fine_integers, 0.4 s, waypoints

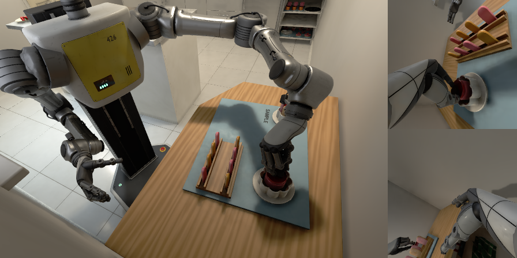R 357 -225 906, 81 59 4, 59 -81 -6, 104, tips 9 -10 133, 25 112 135, 7 113 135, -11 113 131. L 743 99 939, 43 -19 -88, 40 91 -1, 12, tips 15 -30 135, 16 -70 135, 7 -47 74, -11 -45 66. Base. Camera 796 -245 1420, -52 46 -72, 73 67 -9
35744,-22499,90574,-18235,-5326,-18542,10370,876,-998,13307,2489,11225,13492,652,11268,13534,-1138,11308,13135,74316,9873,93932,5493,26056,-1438,1225,1519,-3043,13478,1632,-7036,13549,710,-4740,7443,-1063,-4458,6588,0,0,0

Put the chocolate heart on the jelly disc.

35698,-22442,90605,-18253,-5317,-18575,10370,876,-993,13308,2491,11222,13493,655,11266,13535,-1140,11305,13136,74326,9845,93963,5452,25987,-1564,1485,1503,-2856,13497,1636,-7223,13576,698,-4723,7471,-1061,-4460,6580,18,8,-4
